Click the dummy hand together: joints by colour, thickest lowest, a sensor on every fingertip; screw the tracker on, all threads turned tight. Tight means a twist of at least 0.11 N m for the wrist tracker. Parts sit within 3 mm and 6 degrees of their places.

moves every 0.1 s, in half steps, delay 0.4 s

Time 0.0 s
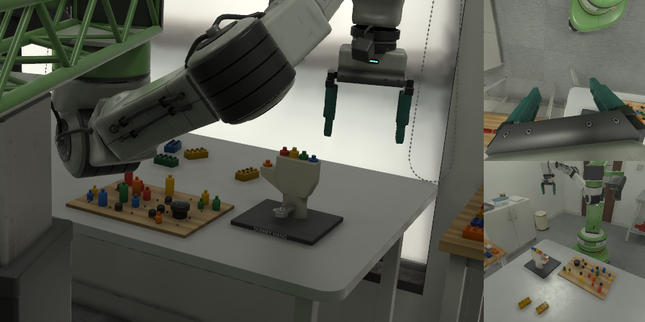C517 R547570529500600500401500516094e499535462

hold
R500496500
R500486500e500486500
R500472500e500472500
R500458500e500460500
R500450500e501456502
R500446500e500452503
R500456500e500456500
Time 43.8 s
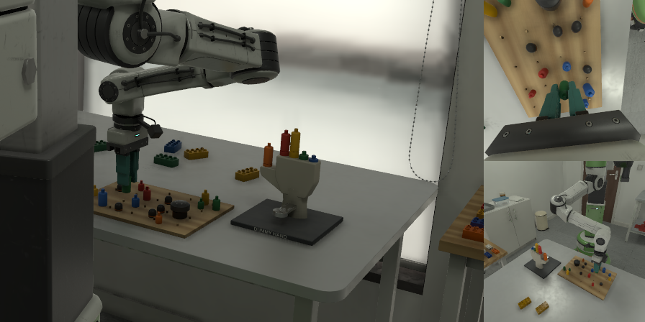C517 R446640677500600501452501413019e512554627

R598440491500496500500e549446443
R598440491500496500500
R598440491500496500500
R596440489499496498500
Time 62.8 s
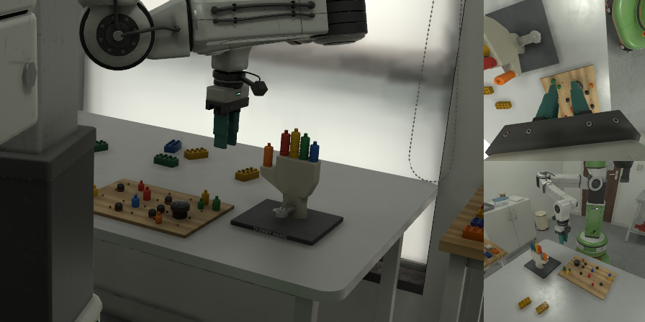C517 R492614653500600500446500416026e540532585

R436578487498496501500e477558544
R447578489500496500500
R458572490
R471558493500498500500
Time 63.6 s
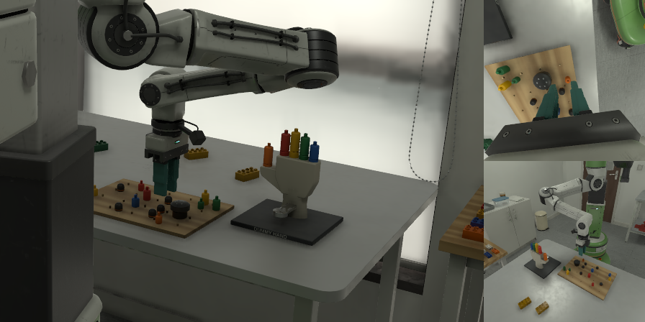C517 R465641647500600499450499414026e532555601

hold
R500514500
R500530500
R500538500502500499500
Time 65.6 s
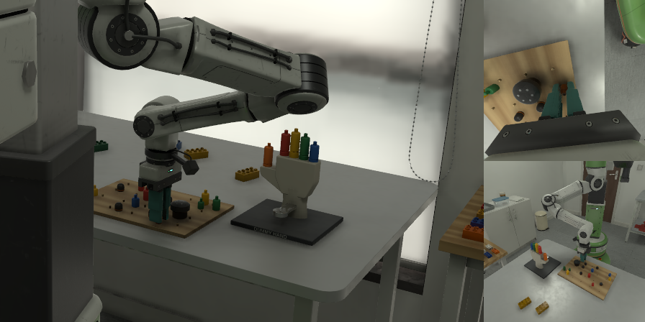C517 R464654647500600501450501413014e530565601

R500480500
R504456502
R520434509500498500500e513442503
R539424520499494498500e519430495
R558424530500494500500e520426487
R569430537498494501500
R579436541498494501500
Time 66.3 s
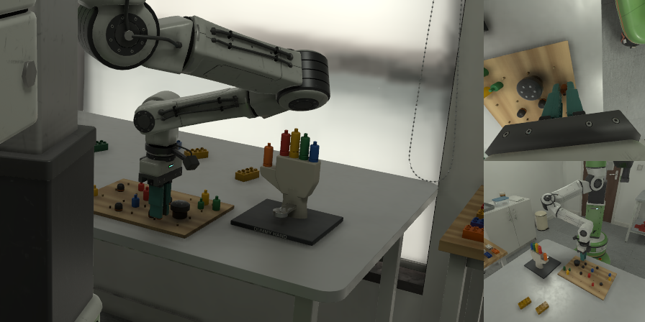C517 R464648648500600501450501413014e532559601

R584440543500494500500
R586444543502496499500
R585446545500494500500
R586446546499494498500
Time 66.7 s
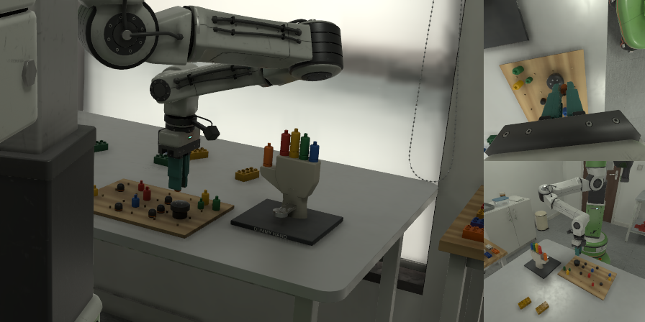C517 R477633654500600500454500411014e536544597

R586446546499494498500e501460494
R585448545502494499500e499468498
R585450545e497474503
R578460540500496500500e495484509
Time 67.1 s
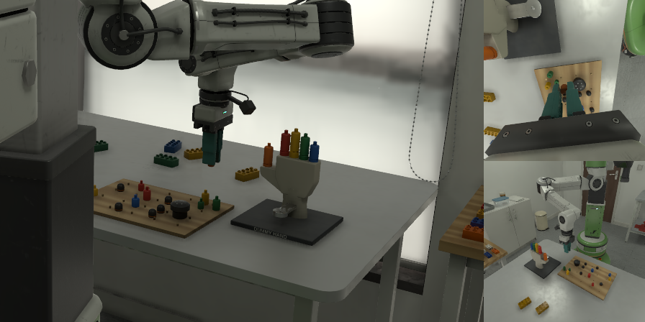C517 R495621664499600500458500409014e538535593

R566472534500496500500
R550488527
R536500520502498499500
R519504511
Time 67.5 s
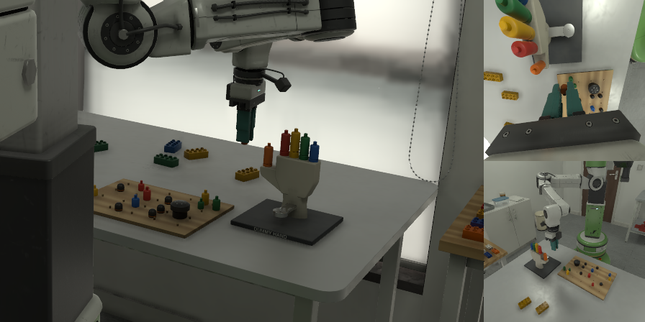C517 R513611673500600501461500408014e537529593

hold
hold
hold
R500516500497500500500
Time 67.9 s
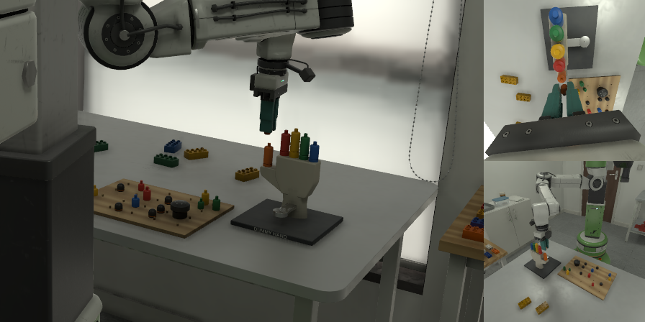C517 R523609678500600501463501407014e536531595

R500530500
R500528500
R499514498500502500500
R499508498500516500500e498498507
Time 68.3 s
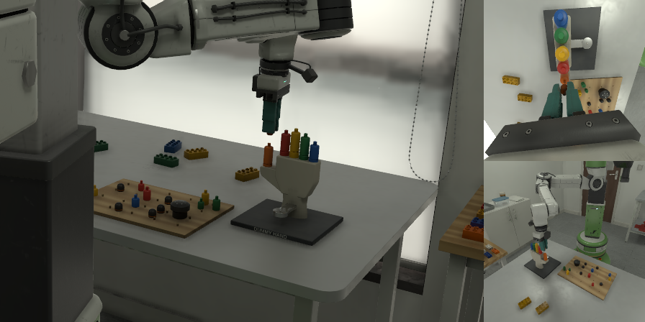C517 R523610678500600500463500407014e536531596

R500506500500530500500
R500506500500536500500
R500508500500536500500
R499508498500524500500
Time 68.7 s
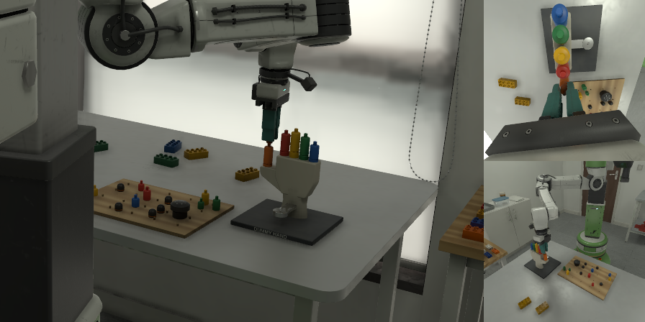C517 R523614678500600500459500409014e536533596

hold
hold
R499510498
R499512498
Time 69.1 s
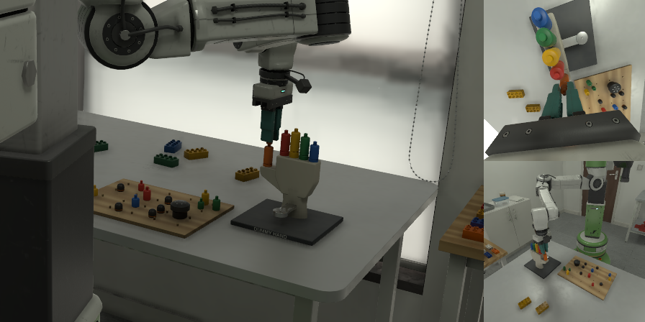C517 R523614679500600500440500420014e536533596

R499516498
R499522498
R499528498
R499534498
R499532498
hold
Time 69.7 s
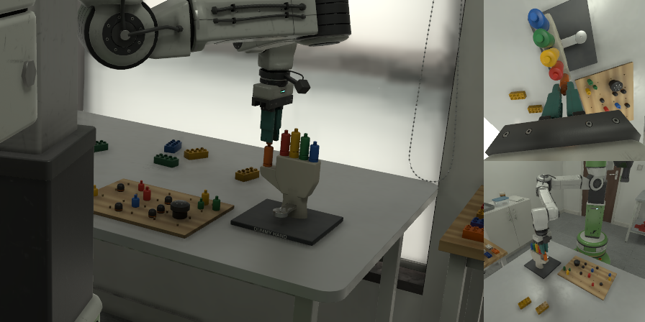C517 R523615679500600500439500421014e536534597

hold
R499508498
R499498498e500494500
R499494498e498490504
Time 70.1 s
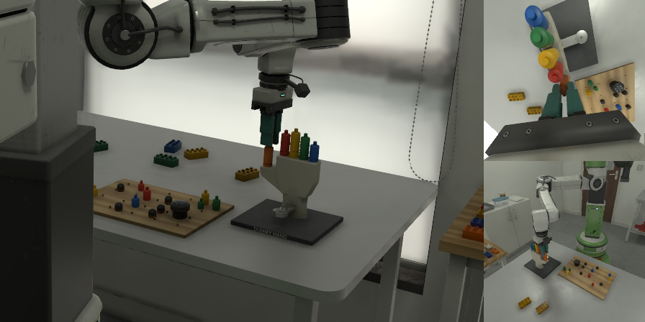C517 R523616679500600500439500420014e536535597

hold
hold
hold
R500494500500500500513
hold
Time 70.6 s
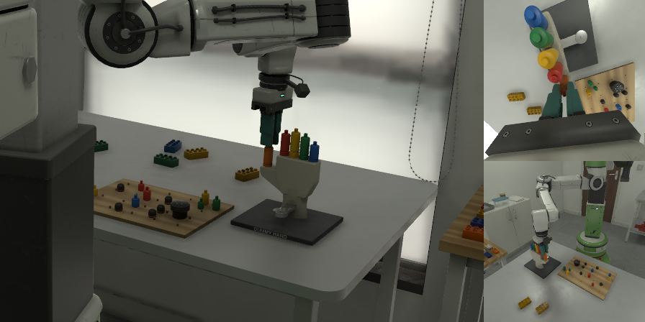C517 R523616678500600500439500421014e536534597

hold
hold
hold
hold
R499498498
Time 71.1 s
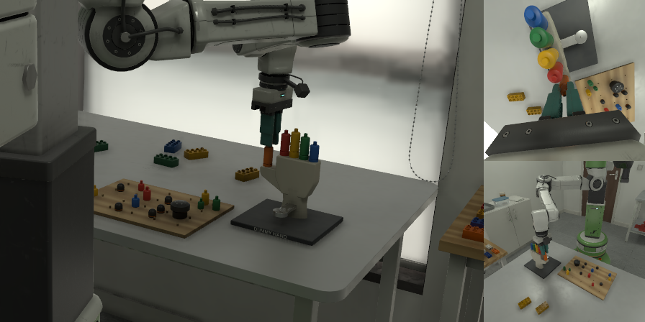C517 R523616679500600500439500421015e536534597

R499482498
R496462501
R476450502500498500500
R448452503
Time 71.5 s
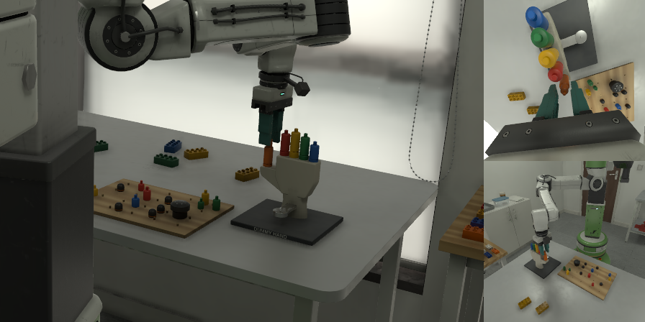C517 R523616678500600500439500421027e536534597

R423472506500496500500e488478523
R405500507498494501500e484490531
R400524506500494500500e482508538
R403538507500496500500e478520543
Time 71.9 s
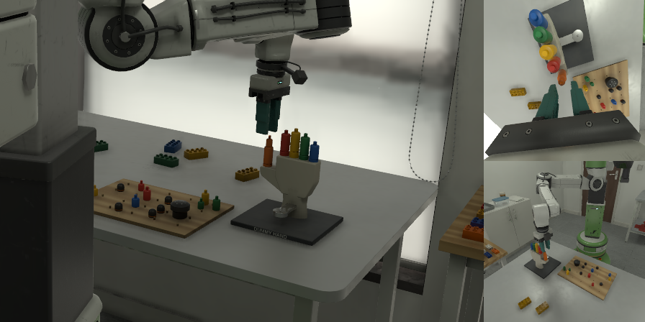C517 R518607679500600500440500420027e535529597

R407546506500496500500e477528544
R410552506500494500500e474534547
R413558506e471534547
R414560505501496502500
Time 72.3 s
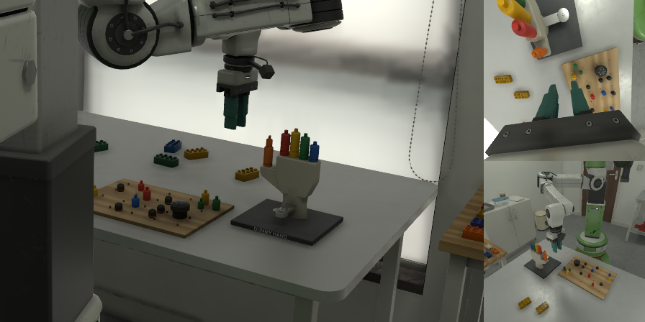C517 R498610680500600499443500418027e531529605

R417562505501494502500
R420564506500494500500
R423566506500494500500
R427566505e459546538
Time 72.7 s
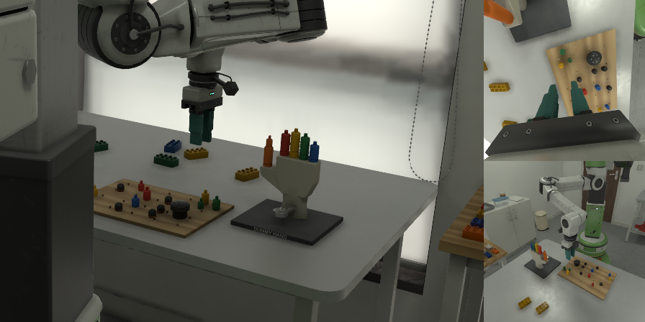C517 R479622682500600499446500416027e525537614

R437558505500496500500e459538535
R446548503500496500500e464532529
R458536503e472528520
R471524503e480518513
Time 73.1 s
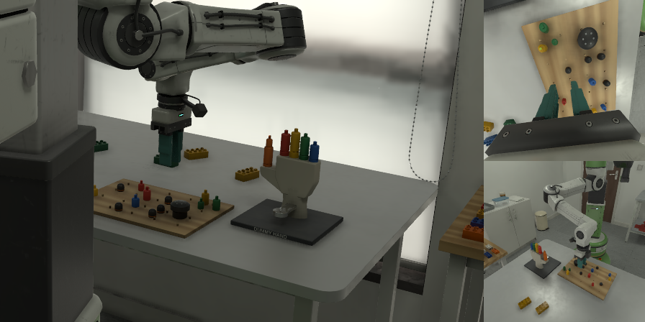C517 R463636683500600499449499414027e517547623

R484514500
hold
hold
hold
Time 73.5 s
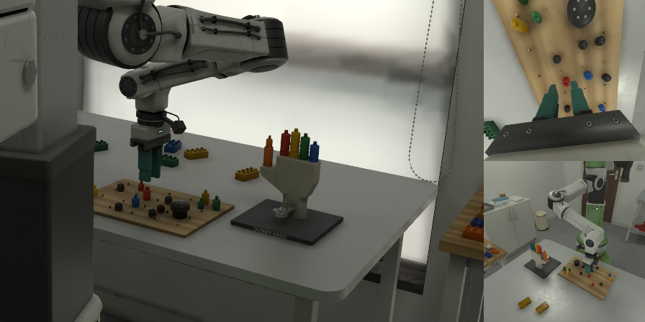C517 R454644683500600499450499413027e511553628

R501514502501498502500
R500528503503498500500
R500536500
R499532498
R500526500
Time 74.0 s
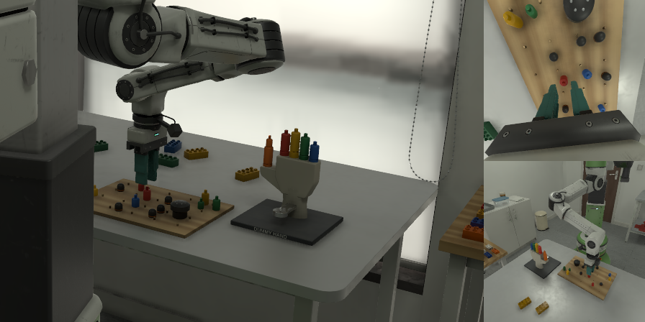C517 R453645683500600499451499413027e510554628

R500518500
R500510500
hold
hold
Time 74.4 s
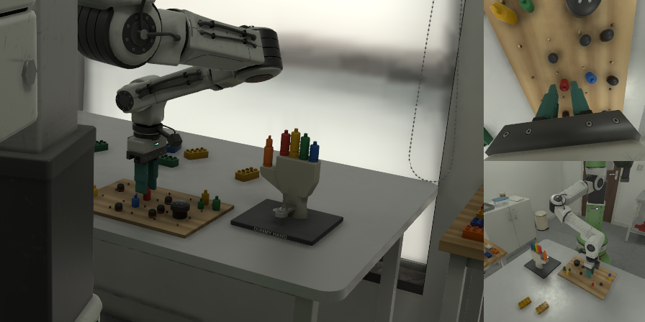C517 R453652684500600500451500413027e509559628

R500498500500500500473
hold
hold
hold
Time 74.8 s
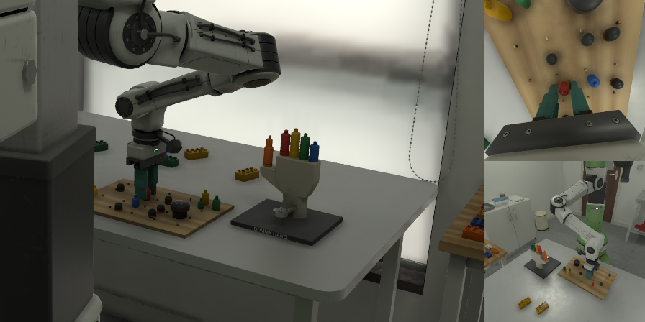C517 R453654684500600500451500413027e509560628

hold
hold
hold
hold
R504480499
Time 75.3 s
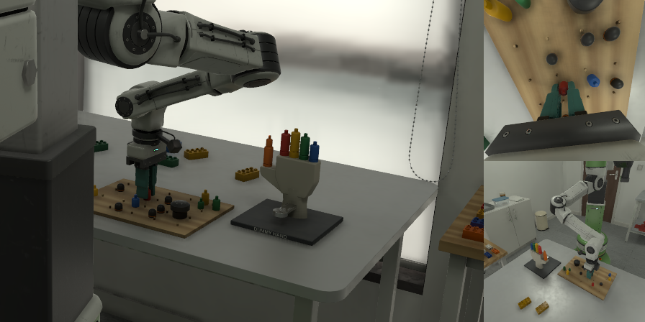C517 R453654684500600500451500413017e509560628

R512458498e516468495
R535440495e531454485
R558436492500496500500e544446472
R578434488
R588434488498496501500
R591436488498494501500
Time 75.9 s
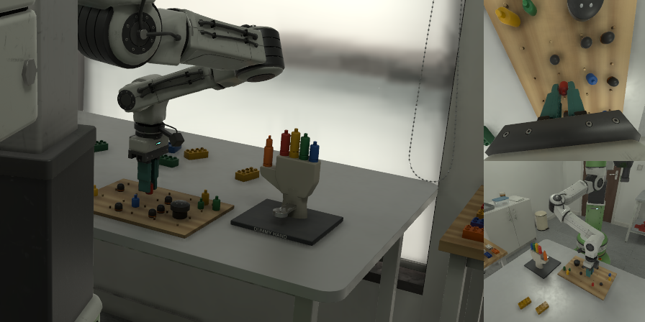C517 R456647683500600501451501413017e512554627

R592436490500494500500e545448448
R591436488500496500500
R592436487499496498500
R592436487499494498500
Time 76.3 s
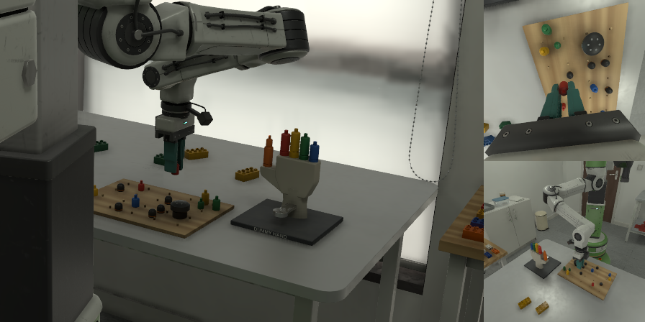C517 R474633681499600500454500411017e523544617

R592434490500494500500e527454450
R592436490500496500500e520452455
R591436488500496500500
R591438488500496500500
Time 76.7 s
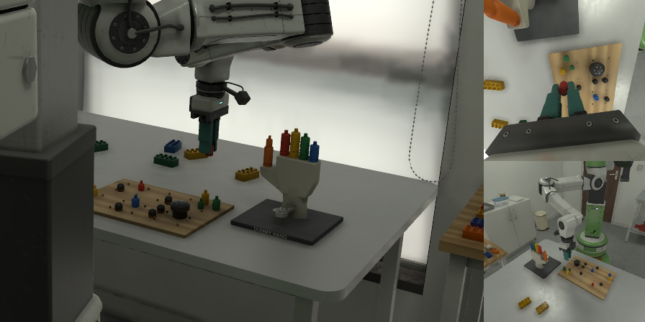C517 R493620679500600500458500409017e531534606

R589442490500494500500
R582452490e509476470
R574464489499496498500e507484477
R558482492e505492483
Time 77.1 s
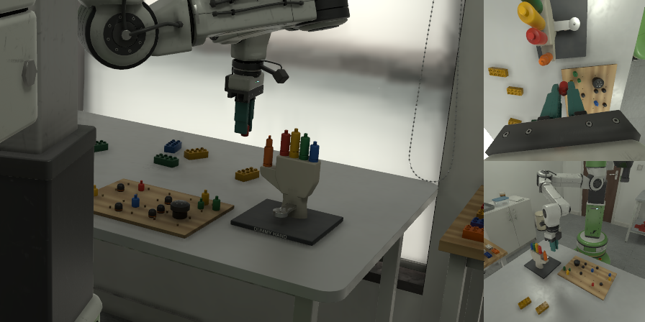C517 R512606676499600501461500408017e536526596

R540498496500498500500
R522504498
R509502498
hold
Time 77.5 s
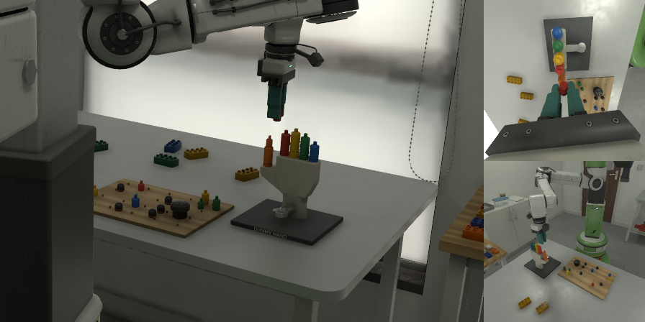C517 R528599674500600500464500407017e537523590

hold
hold
hold
hold
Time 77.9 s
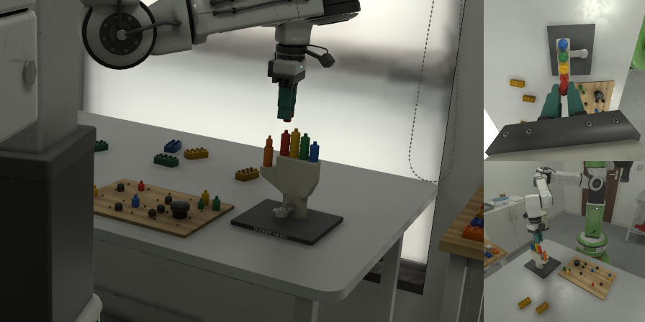C517 R531599674500600500464500407017e538523590

R497500500
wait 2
R500498500
hold
R500502500
R502514499
R502528499499502498500
R502526499
R501518502500502500500
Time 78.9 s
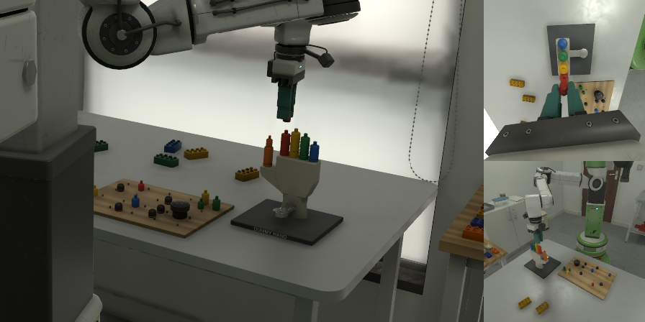C517 R530599674500600500464500407017e538523590

R500512500500516500500
R500512500500530500500e498498504
R500516500500536500500
R500520500500536500500
